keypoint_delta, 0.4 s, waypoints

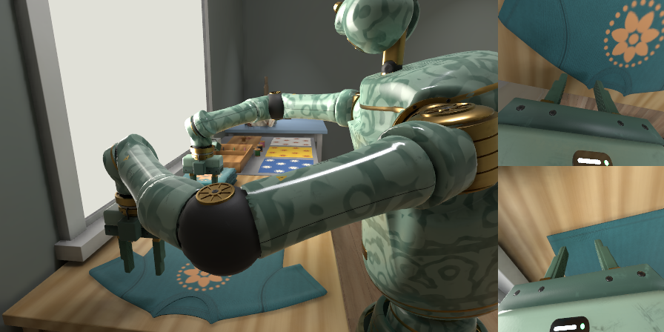R -139 346 910, 0 100 1, 99 0 -16, 51. L -204 346 534, 0 100 1, 99 1 -15, 51. Base. Camera 419, 0 27 96, 100 1 0

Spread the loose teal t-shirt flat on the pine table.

R498556503500500499500500500 L502557497500500502500499502 B500500500
